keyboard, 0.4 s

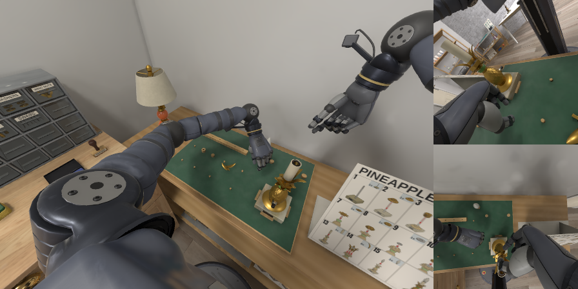R 277 270 337, -68 72 -14, 68 69 26, 11, tips 15 28 124, 15 65 125, 7 44 74, -10 41 66, -21 39 59. L 170 523 397, 14 99 -6, -28 10 96, 13, tips 15 -27 125, 15 -66 125, 6 -43 74, -10 -40 66, -22 -39 59. Base. Camera 611, 0 71 70, 100 0 0

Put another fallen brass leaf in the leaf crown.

L> a22 f14 w5 i6 e15 l3
